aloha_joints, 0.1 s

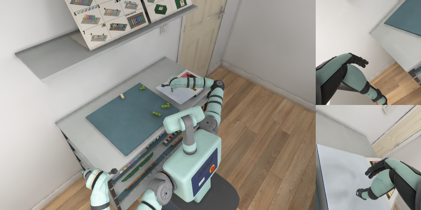R joints 94 93 -68 113 101 -120 139, 545 -421 95, 6 -10 -99, 52 -84 12, 40, tips 13 13 105, 18 65 105, 3 66 106. L joints -28 84 89 128 138 -118 74, 338 419 197, 0 0 -100, -100 -10 0, 81, tips 13 10 103, 18 -89 104, 3 -90 105. Torso joints 133. Base. Camera -111 500 1134, 44 -51 -74, -73 -68 3
[-0.494, 1.466, 1.561, 2.237, 2.411, -2.055, 1.287, 1.00, 0.013, 0.010, 0.103, 0.018, -0.089, 0.104, 0.003, -0.090, 0.105, 1.635, 1.621, -1.192, 1.971, 1.767, -2.089, 2.429, 0.49, 0.013, 0.013, 0.105, 0.018, 0.065, 0.105, 0.003, 0.066, 0.106, 0.133, 0.000, 0.000, 0.000]

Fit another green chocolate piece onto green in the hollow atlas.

[-0.493, 1.466, 1.561, 2.237, 2.411, -2.055, 1.287, 1.00, 0.013, 0.010, 0.103, 0.018, -0.089, 0.104, 0.003, -0.090, 0.105, 1.659, 1.603, -1.168, 2.083, 1.834, -2.088, 2.424, 0.50, 0.013, 0.013, 0.105, 0.018, 0.065, 0.105, 0.003, 0.066, 0.105, 0.133, 0.000, 0.000, 0.000]
